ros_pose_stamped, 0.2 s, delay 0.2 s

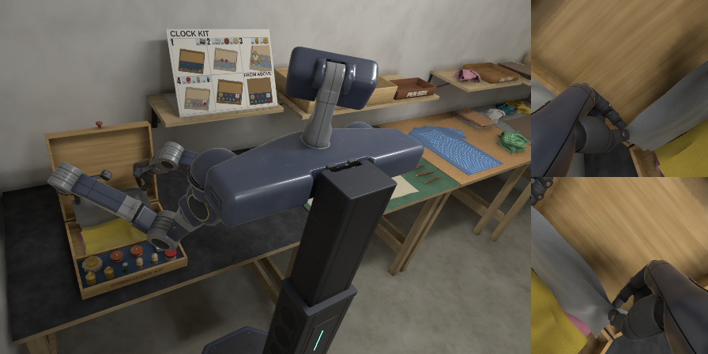R 550 248 143, 9 4 -100, 94 34 10, 0, tips 16 38 123, 16 55 124, 7 45 63, -10 43 56, -22 42 51. L 549 457 145, 10 -1 -99, -99 7 -10, 0, tips 15 -44 125, 16 -58 126, 7 -45 63, -10 -42 56, -22 -42 51. Base. Camera -476 520 996, 64 -50 -59, -52 -84 15
right_pose: {position: {x: 0.5498, y: 0.2482, z: 0.1428}, orientation: {x: 0.574, y: 0.817, z: 0.041, w: 0.026}}
right_gripper: {position: 0.0000}
right_thumb: {thumb_x: 0.0159, thumb_y: 0.0383, thumb_z: 0.1228}
right_index: {index_x: 0.0165, index_y: 0.0548, index_z: 0.1238}
right_middle: {middle_x: 0.0065, middle_y: 0.0447, middle_z: 0.0628}
right_ring: {ring_x: -0.0098, ring_y: 0.0425, ring_z: 0.0562}
right_little: {little_x: -0.0219, little_y: 0.0417, little_z: 0.0513}
left_pose: {position: {x: 0.5486, y: 0.4570, z: 0.1452}, orientation: {x: -0.681, y: 0.730, z: -0.037, w: 0.036}}
left_gripper: {position: 0.0000}
left_thumb: {thumb_x: 0.0148, thumb_y: -0.0442, thumb_z: 0.1247}
left_index: {index_x: 0.0157, index_y: -0.0579, index_z: 0.1260}
left_middle: {middle_x: 0.0066, middle_y: -0.0454, middle_z: 0.0627}
left_ring: {ring_x: -0.0099, ring_y: -0.0424, ring_z: 0.0559}
left_little: {little_x: -0.0218, little_y: -0.0416, little_z: 0.0507}
base: {forward: 0.0000, left: 0.0000, turn_left: 0.000}

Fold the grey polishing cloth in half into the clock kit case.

right_pose: {position: {x: 0.5284, y: 0.2490, z: 0.1210}, orientation: {x: 0.575, y: 0.818, z: 0.031, w: 0.020}}
right_thumb: {thumb_x: 0.0165, thumb_y: 0.0443, thumb_z: 0.1208}
right_index: {index_x: 0.0173, index_y: 0.0492, index_z: 0.1219}
right_middle: {middle_x: 0.0065, middle_y: 0.0446, middle_z: 0.0633}
right_ring: {ring_x: -0.0099, ring_y: 0.0427, ring_z: 0.0559}
right_little: {little_x: -0.0216, little_y: 0.0417, little_z: 0.0513}
left_pose: {position: {x: 0.5268, y: 0.4571, z: 0.1244}, orientation: {x: -0.682, y: 0.731, z: -0.027, w: 0.026}}
left_thumb: {thumb_x: 0.0162, thumb_y: -0.0563, thumb_z: 0.1208}
left_index: {index_x: 0.0176, index_y: -0.0453, index_z: 0.1219}
left_middle: {middle_x: 0.0066, middle_y: -0.0451, middle_z: 0.0631}
left_ring: {ring_x: -0.0101, ring_y: -0.0422, ring_z: 0.0559}
left_little: {little_x: -0.0214, little_y: -0.0416, little_z: 0.0506}
